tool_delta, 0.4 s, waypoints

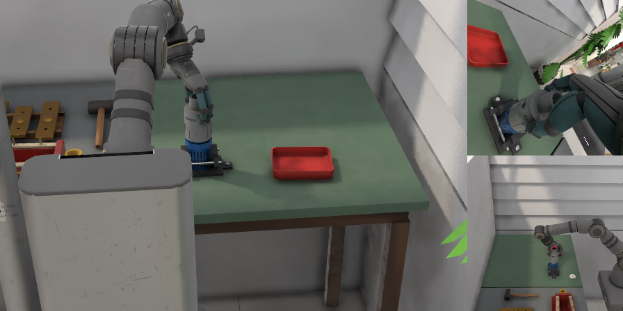R -81 794 1429, 0 100 0, 51 0 -86, 48, tips 13 9 105, 20 70 105, 5 69 105. Base. Camera 935, 0 53 85, 100 1 0

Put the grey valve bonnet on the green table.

R501500499500500386485t502527494i499486498m500488497 B500500500
